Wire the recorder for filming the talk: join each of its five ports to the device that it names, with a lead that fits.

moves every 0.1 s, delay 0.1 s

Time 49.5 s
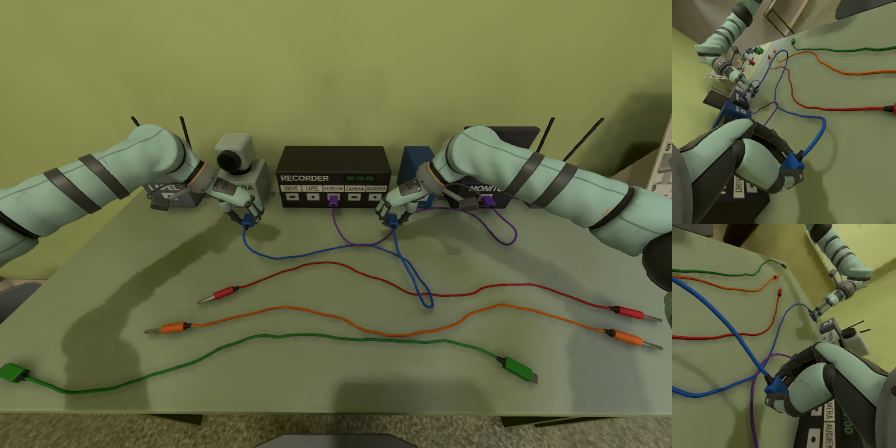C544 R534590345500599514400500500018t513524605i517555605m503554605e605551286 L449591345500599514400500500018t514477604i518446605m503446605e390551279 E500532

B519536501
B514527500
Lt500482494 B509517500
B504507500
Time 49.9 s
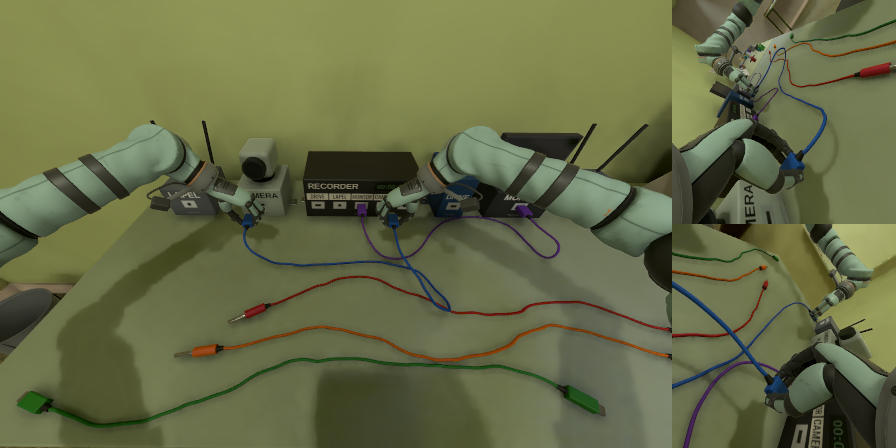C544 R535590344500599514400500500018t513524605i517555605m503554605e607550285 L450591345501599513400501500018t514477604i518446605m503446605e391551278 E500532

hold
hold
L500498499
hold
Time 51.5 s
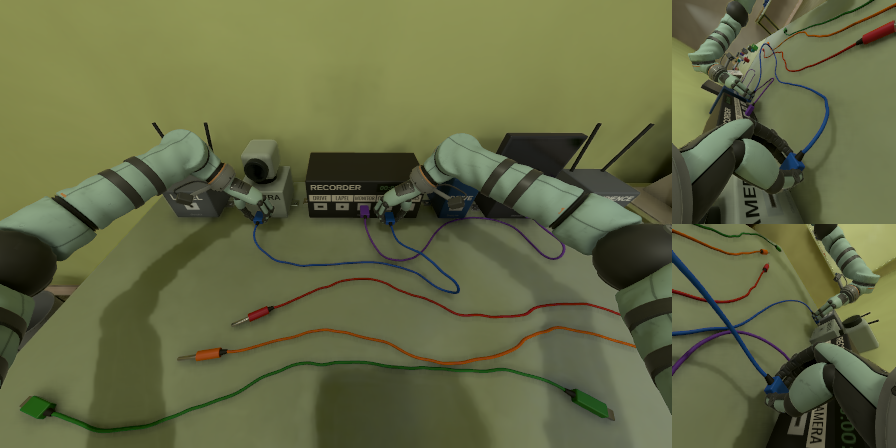C544 R535599357500599514400501496018t513524605i517555605m503554605e595557292 L451599358499599513400499507018t514477604i518446605m503446605e402556289 E500532

R500498505 L500498505
hold
R500498498501500500500
hold
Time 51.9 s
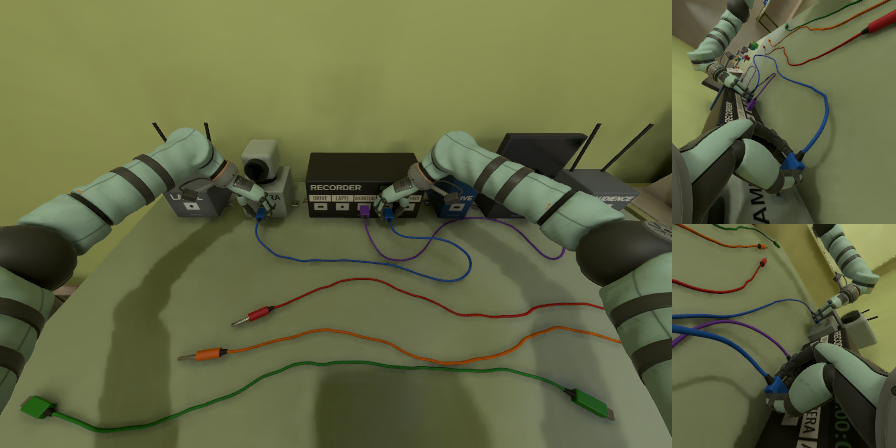C544 R535599360500599515400501497018t513524605i517555605m503554605e594557293 L451599360499599513400498507018t514477604i518446605m503446605e404556290 E500532

hold
R500499499
hold
hold
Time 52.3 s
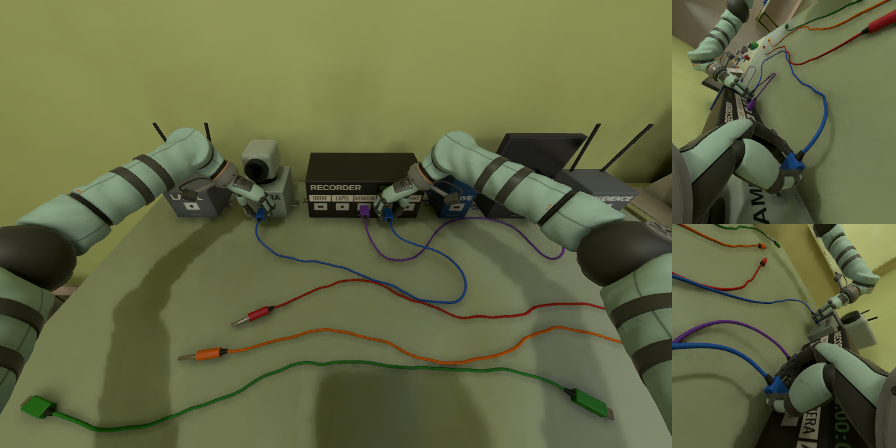C544 R535599360500599515400501497018t513524605i517555605m503554605e594557293 L451599360499599514400498507018t514477604i518446605m503446605e404556290 E500532

R500498500500499500500 L500498500500501500500t499482494
R499497501 L500498501
R499498502500499499500 L500499502
R500499502 L500499502
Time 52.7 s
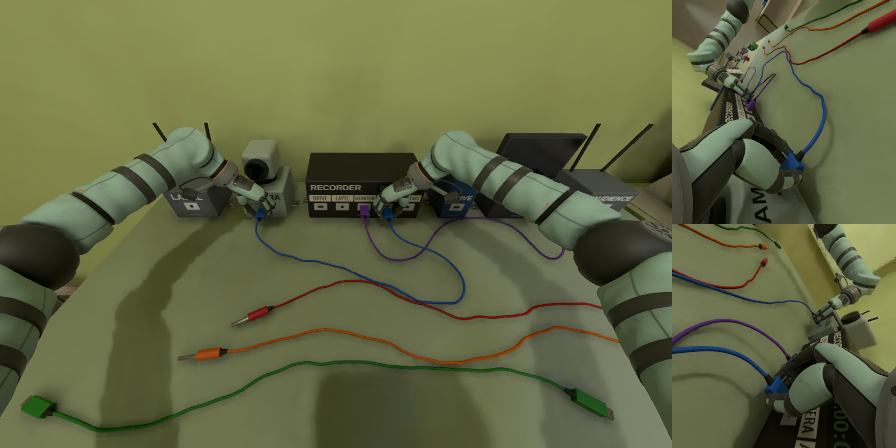C544 R535599361500599515400501495018t513524605i517555605m503554605e592557294 L450599361499599513400498508018t513477604i518446605m503446605e405556291 E500532

R500498503 L500498503
R500498504 L501498504
hold
Rt498518494 L500500503
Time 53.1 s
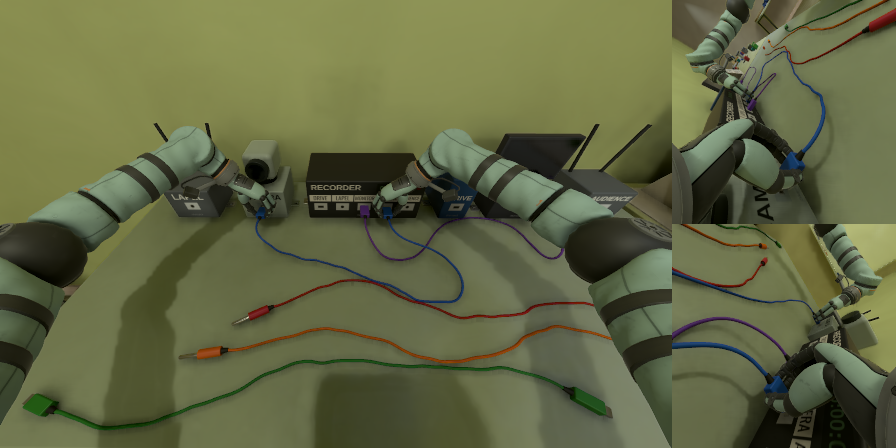C544 R535599363501599515400502495018t514524605i518555605m503554605e590557295 L451599362500599513400498508018t514477604i518446605m504446605e406557293 E500532

hold
hold
L500499498
L500499493
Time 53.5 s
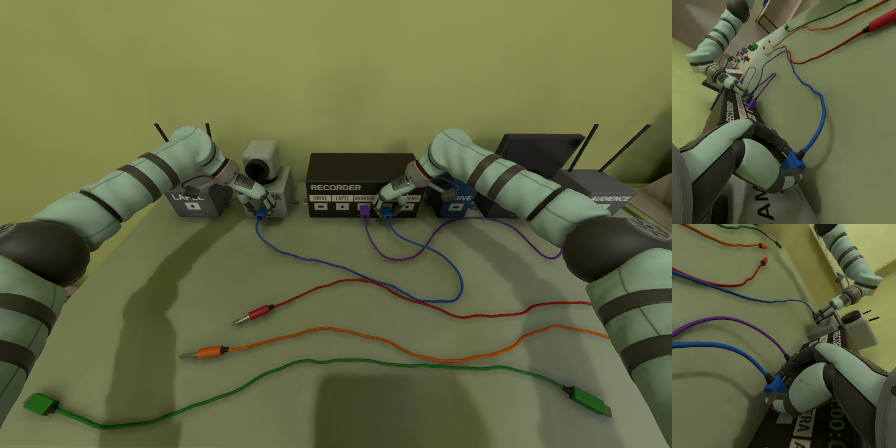C544 R535599363501599515400502495018t514524605i518555605m503554605e590557296 L451599363500599513400498508018t514477604i518446605m504446605e407557293 E500532

R501499501 L499499493
L499498494
hold
hold
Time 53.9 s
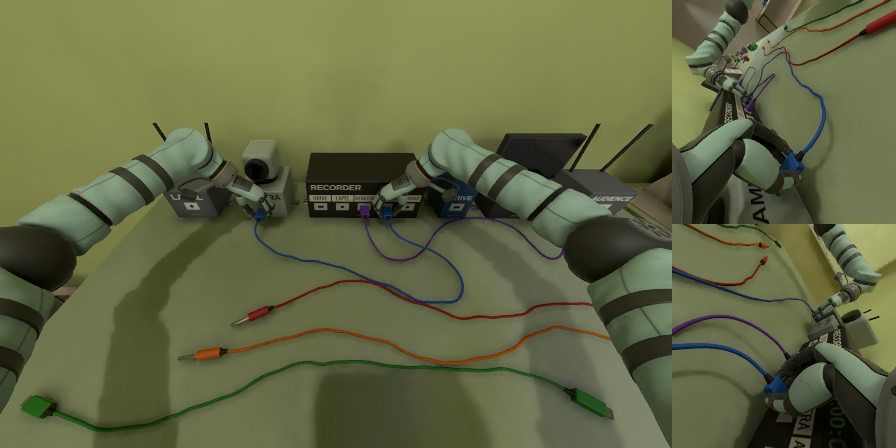C544 R535599362501599515400502495018t514524605i518555605m503554605e590557295 L450599360499599514400498508018t513477604i518446605m503446605e403557290 E500532

hold
L501499501503496500500
L501499503506493500500
L500499504505495500500
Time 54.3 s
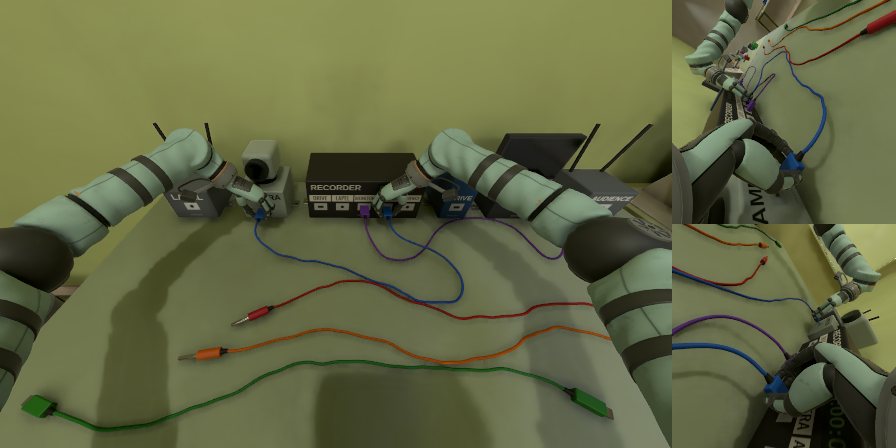C544 R535599362501599515400502495018t514524605i518555605m503554605e590557295 L450599360499599515400498505018t513477604i518446605m503446605e402557289 E500532

Rt497518494m501490495 L500499504
L501499503
L500499503
L500499502
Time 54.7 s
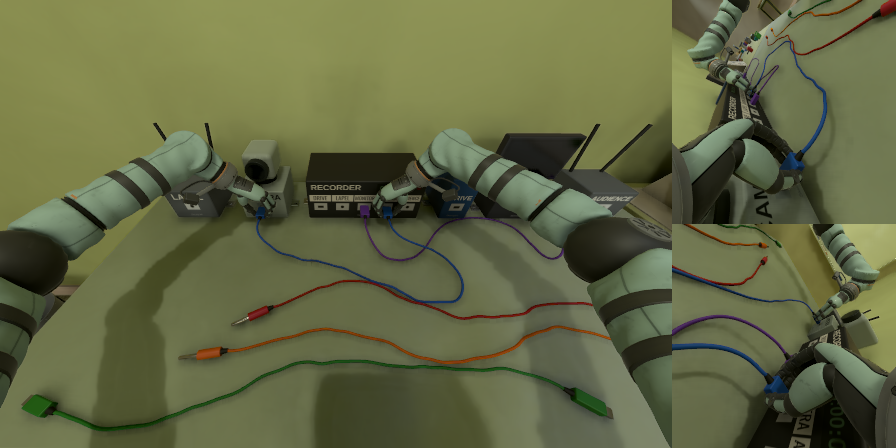C544 R535599362501599515400502495018t514524605i518555605m503554605e590557295 L450599362498598519400498501018t513477604i518446605m503446605e402557289 E500532

hold
hold
L500499502500501500500t501479492i500512496m500510496
L499499503500502500500t501478492i500513496
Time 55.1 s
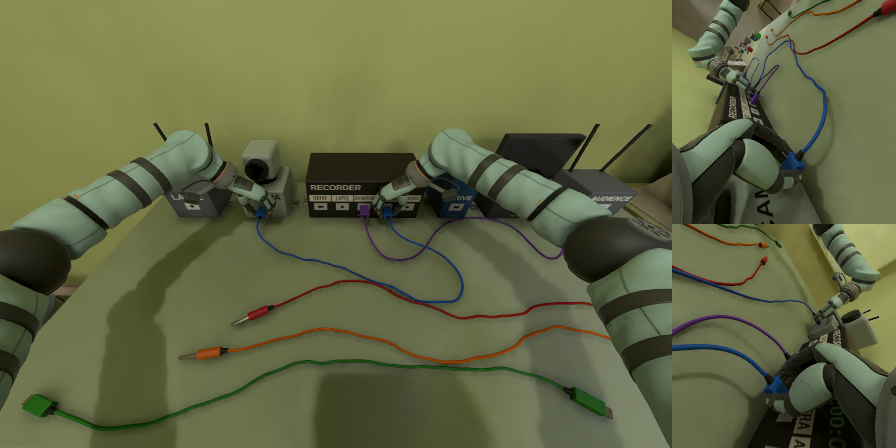C544 R535599363501599515400502495018t513524605i518555605m503554605e590557295 L450599363498598520400498501018t513477604i518446605m504446605e402557289 E500532

L499499504i499513496
L499499504500502500500
L499499505
L499500505500502500500
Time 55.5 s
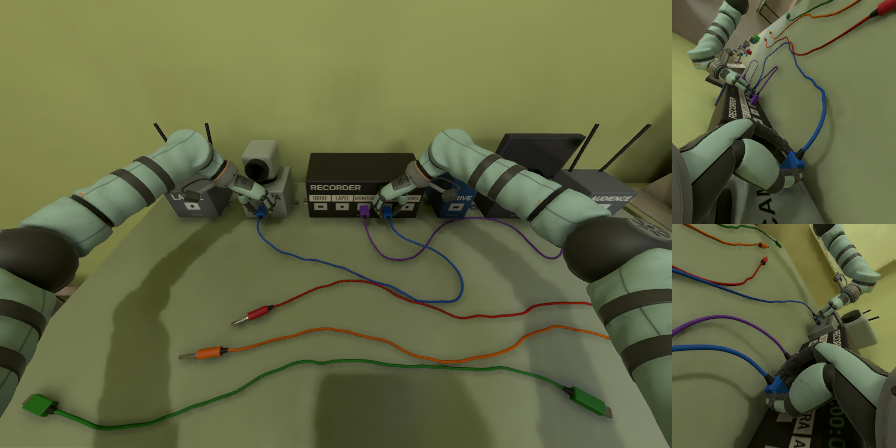C544 R535599363501599515400502495018t513524605i518555605m503554605e590557295 L450599364499598519400498504018t515476604i518445605m503446605e404557291 E500532

L498500504501502500500
L498499505501501500500
L498500506500502500500
L498500506
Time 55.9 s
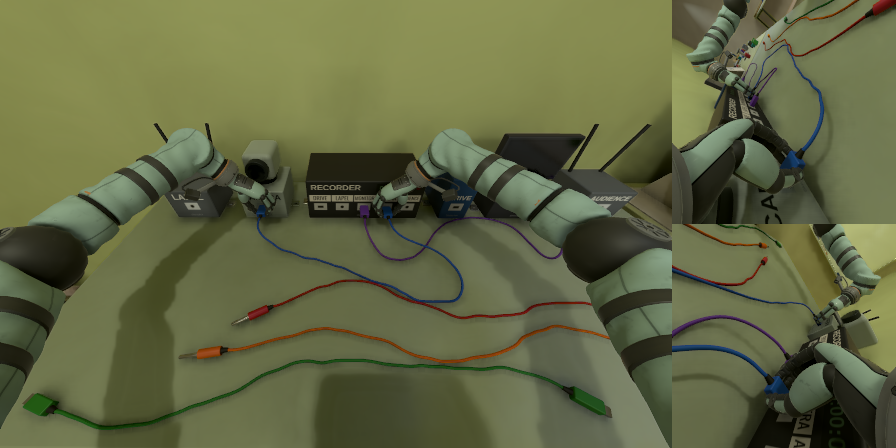C544 R535599363501599515400502495018t513523605i518554605m503554605e590557296 L450599365500598519400498507018t515476604i518445605m503446605e406558292 E500532

Lt499478492i499515495m500509497
hold
hold
R500499502t500522493i500488496m501489495
R501499503501499500500t500523492i500487496
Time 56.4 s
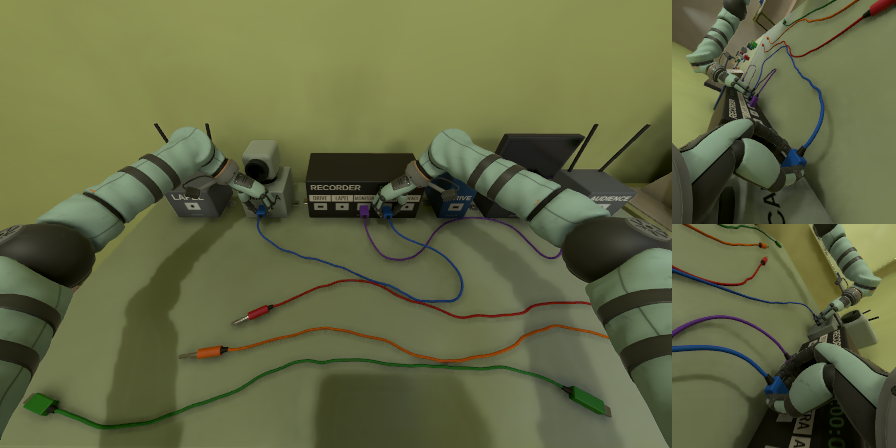C544 R535599363501599515400501495018t513523605i518554605m503554605e590557296 L450599366500598519400498509017t518475604i518445605m503445606e407558293 E500532

R501500504501498500500m500488495
R501500505500498500500
R501500506500498500500
R501501506
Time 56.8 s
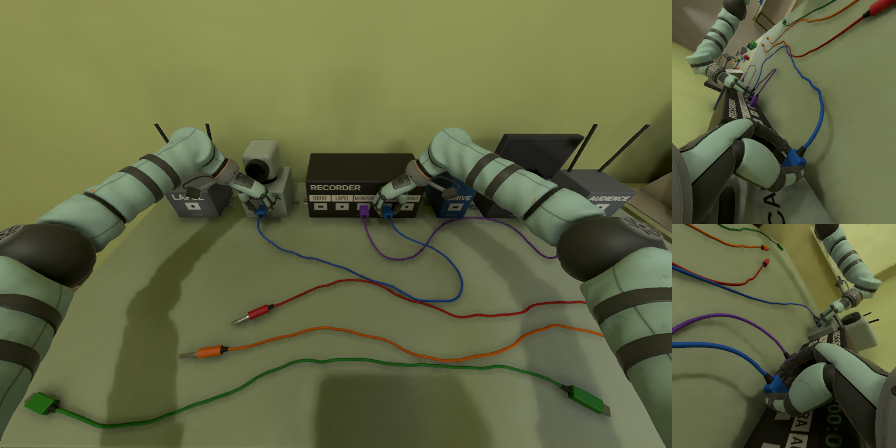C544 R535599364500599516400501492018t514524605i519554605m503554605e588557297 L450599366500598519400498509017t518475604i518444605m503445606e408558294 E500532

R501501507500499500500
R502501507500499500500
R502501506500499500500
R503500507501498500500
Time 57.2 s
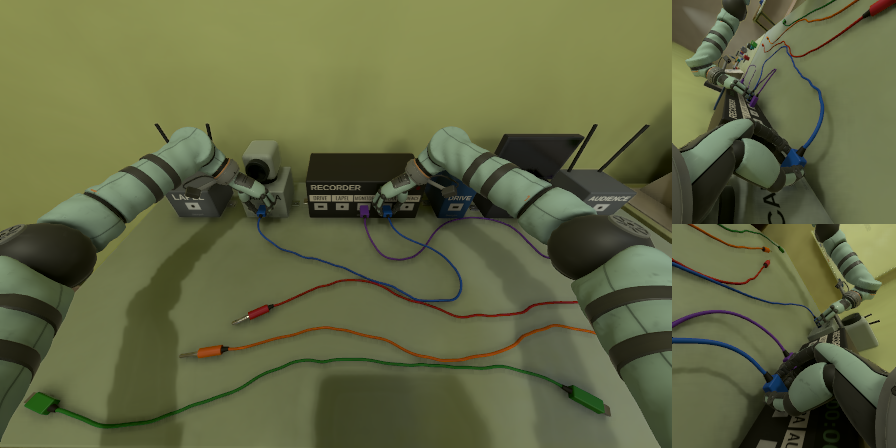C544 R535599366499599515401501490018t516524605i519555605m503554605e586557298 L450599366500598519400498509017t518475604i518444605m503445606e408558294 E500532

R503500507t495522492i498485495m501488494 Lt497480492m501510496
R503501508500499499500t499523491m501491497
hold
hold
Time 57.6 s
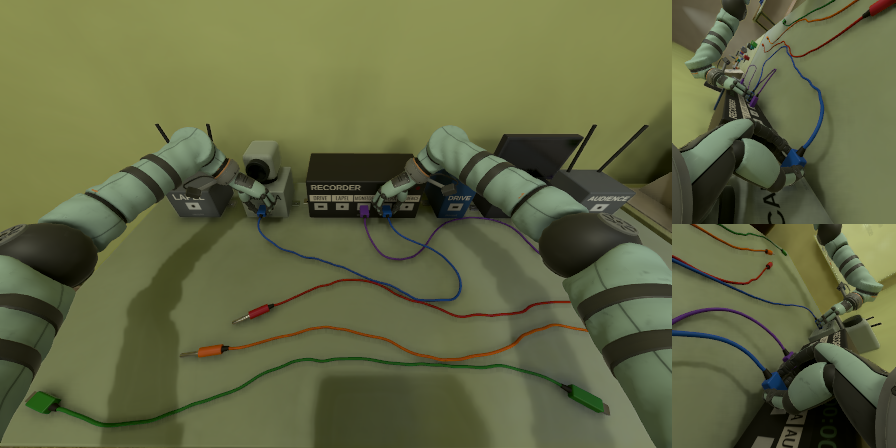C543 R536599367499599515401501487017t519526604i519556606m503555605e583557299 L450599367500598519400499509017t518475604i518444605m504445606e408558294 E500532

hold
hold
R500499500t497511497i499492498m500495499 L500500500t498489497i499508498m500505498
R499498495t499500500i500499500m500499500 L500500497t500499500i500501500m500501500
R499498495t500499500i500501500m500501500 L500500497t500501500i500499500m500499500
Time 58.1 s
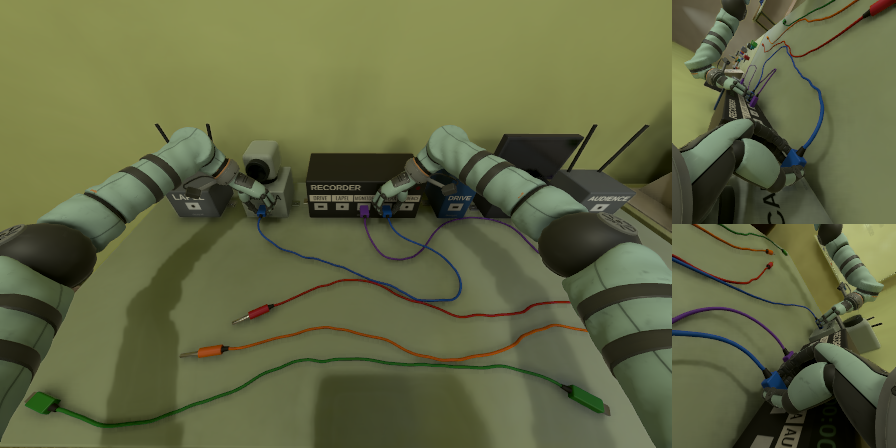C544 R536599366499599515401501487017t520526604i518557606m504555606e584557298 L450599366500598519400498508018t518475604i518444605m504445606e407558294 E500532

Rt501499500i500502500m500502500 L500499497t500501500i500498500m500498500
Rt501499500i500503500m500503500 Lt500501500i500498500m500497500
R499496496t500499500i500503500m500503500 L500496496t500502500i500497500m500497500
R500488494t497491500i500507500m500508500 L500488493t498509500i500492500m500491500
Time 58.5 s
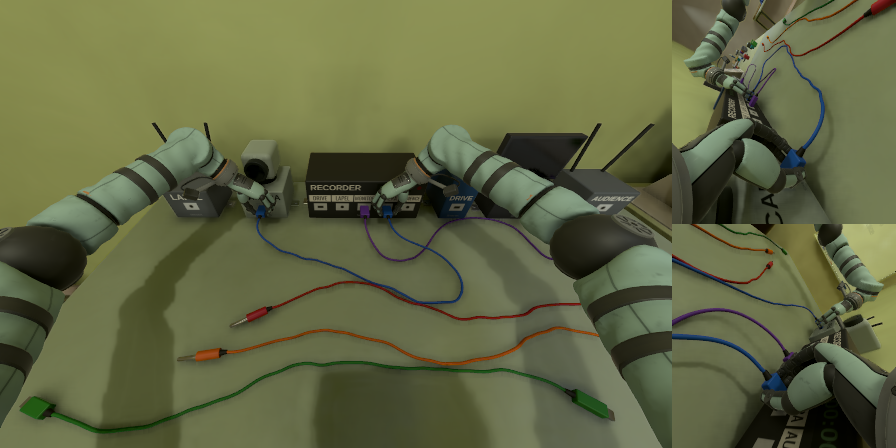C544 R535599364500599515401502487022t520523605i518558606m503557606e587557296 L450599364500598519400498508022t518477604i518442605m504443606e405558291 E500532

R502479490500501501500t494489499m500508499 L499478489t496509500m500492499e493488497
R507476480500504501500t494491499 L495475479500496500500i499495500e480485488
R514477471500507500500t495496500 L488477471499491500500t497503500
R523482473500511500500e537488479 L481483474499487500500t498501500
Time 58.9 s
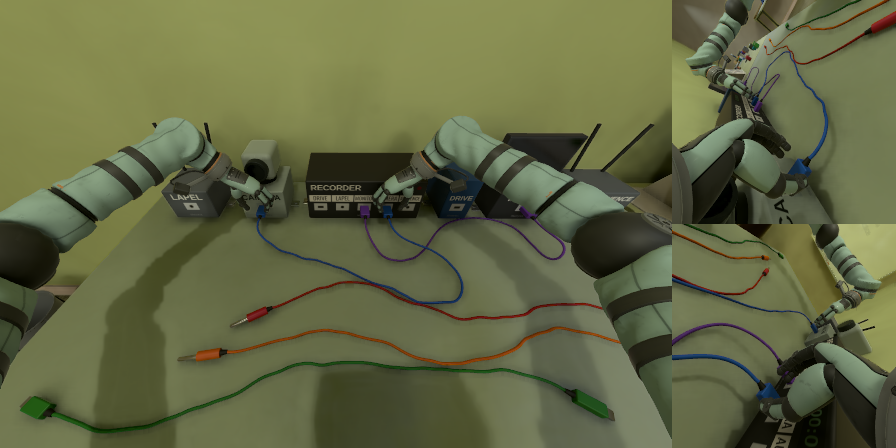C544 R537592359499599516400501490039t516514604i518565606m503565605e593554293 L449592359499598519400498505038t515485604i518435606m504435605e399553287 E500532

R530488480499515501500t499501500e534489477 L478489482499484500500
R531494486499517501500 L479494489499483499500m500501500
R528496490499517500500 L481497493499482499500
R524498492499516500500 L483498495499482500500
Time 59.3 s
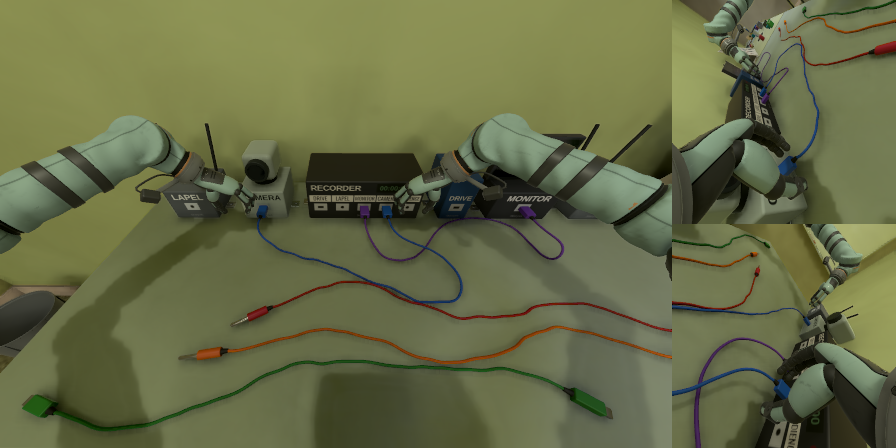C544 R548587351502599516401500512040t513513604i518565606m503566605e610549283 L440587351495598518402498482039t513486604i517435606m504434605e387549277 E500532

R521499493500516500500 L484498496499483500500
R520500493500517500500t499500500 L486499496499483499500
R519499493500517500500 L487500496500482499500
R518499493500517500500 L487500496500482500500
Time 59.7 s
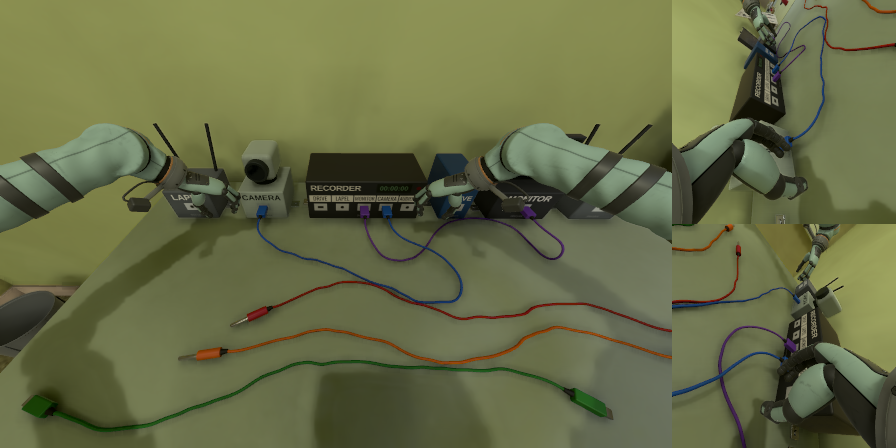C544 R559587348507599514408500540040t513514604i518565606m503566605e619545272 L432587349491599514412499453039t513486604i517435606m504435605e380545268 E500532

R518500493499517500500 L486500497500482500500
R518501494499516500500 L487499497500483500500
R517500495500516500500 L488500497499483500500
R517500494500517500500 L487500498500482500500
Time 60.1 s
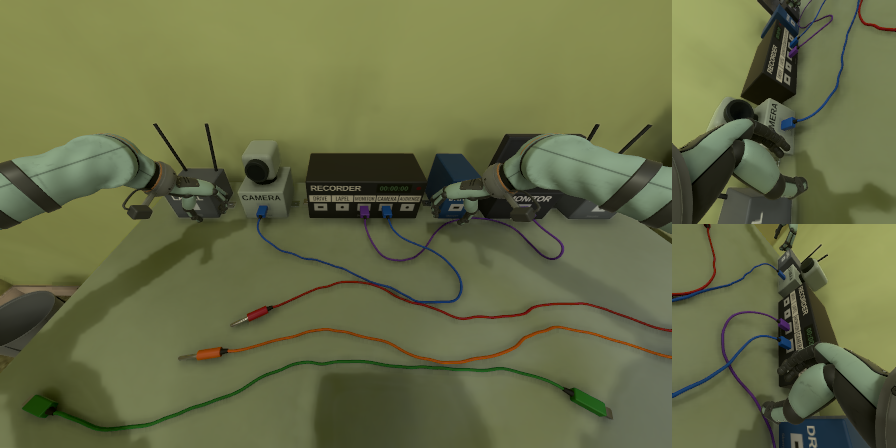C544 R568587345510599511422501562040t513514604i518565606m503566605e624542266 L426588348488599511428499430039t513486604i517435606m504435605e378542264 E500532

R517501494500517500500 L487500498500482499500
R517500494500517500500 L488501497500483499500
R517500494500517500500 L488501497500483500500
R516501494500517500500 L488500497500482500500
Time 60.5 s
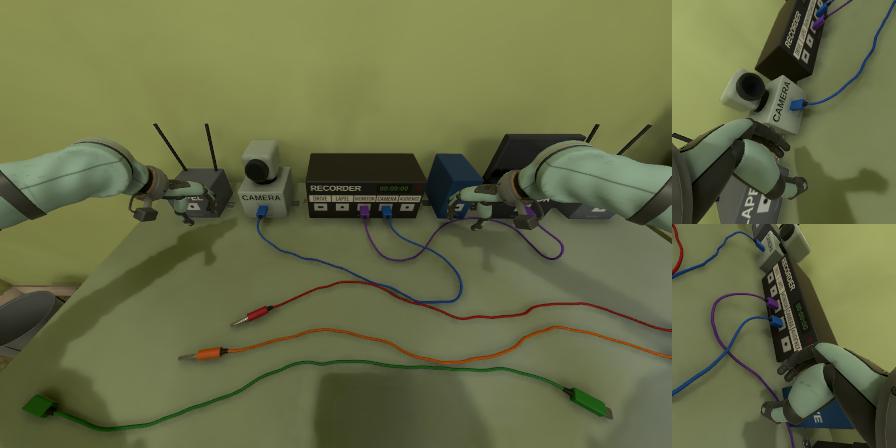C544 R575588343512599508441500581040t513514604i518565606m503566605e626539260 L420589348486599507450499414039t513486604i517435606m504435605e376540261 E500532

R516501495500517500500 L488500498500482499500
R516500495500516500500 L488501498500482500500
R517500495500516500500 L488501498500482500500
R517501494500517500500 L488500498500482499500
